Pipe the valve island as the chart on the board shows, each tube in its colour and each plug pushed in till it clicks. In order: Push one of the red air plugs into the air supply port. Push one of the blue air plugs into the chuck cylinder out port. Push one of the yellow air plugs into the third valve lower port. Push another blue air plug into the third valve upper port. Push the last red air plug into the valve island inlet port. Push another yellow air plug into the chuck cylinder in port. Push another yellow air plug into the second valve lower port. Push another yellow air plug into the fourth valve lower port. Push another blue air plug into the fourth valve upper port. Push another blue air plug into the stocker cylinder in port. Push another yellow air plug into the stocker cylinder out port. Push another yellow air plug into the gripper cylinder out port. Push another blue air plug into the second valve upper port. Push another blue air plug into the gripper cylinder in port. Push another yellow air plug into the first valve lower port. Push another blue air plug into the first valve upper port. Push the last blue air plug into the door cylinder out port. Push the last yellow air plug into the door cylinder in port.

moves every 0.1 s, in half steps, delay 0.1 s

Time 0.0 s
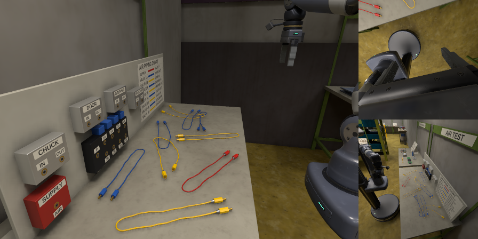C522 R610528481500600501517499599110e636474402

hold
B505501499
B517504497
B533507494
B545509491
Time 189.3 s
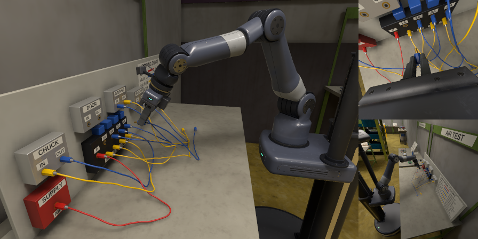C522 R461568409452587511521499598013e563500439

R426556494
R447564501
R467560504
R484548505
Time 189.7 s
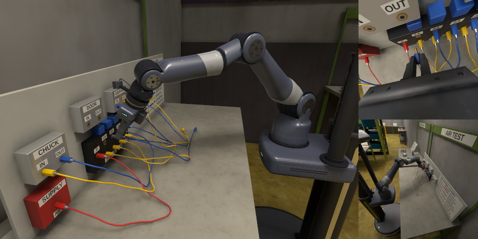C522 R449580408452587511520499598013e552513436

R494526504
hold
hold
R502496501
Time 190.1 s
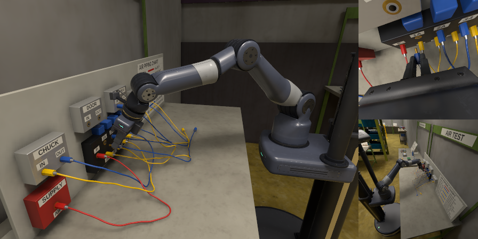C522 R447585409451587511520499598013e551515436

R501496503
R496496511
R489496520
R487498521
R488498517
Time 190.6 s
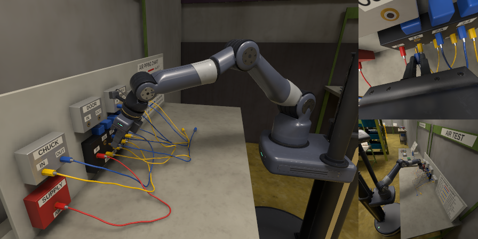C522 R445584411451587510520499598013e549516437

R488498511
R487498506
R488498504
R488498504
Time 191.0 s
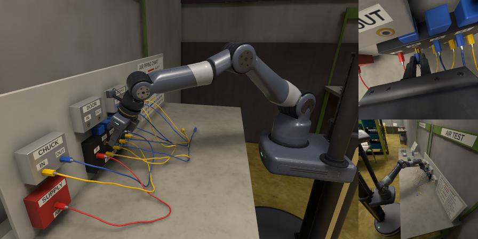C522 R442585413451587511520499598013e547519438

R492498504
hold
hold
R492496504
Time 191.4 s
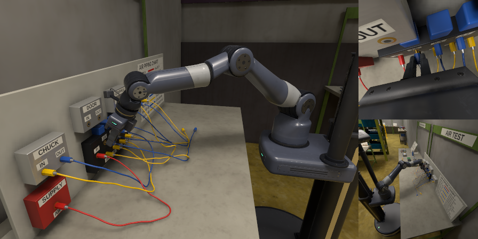C522 R441585413452587511520499598013e546520438

R486496504
R484496505
R482496504
R484496505499500504500
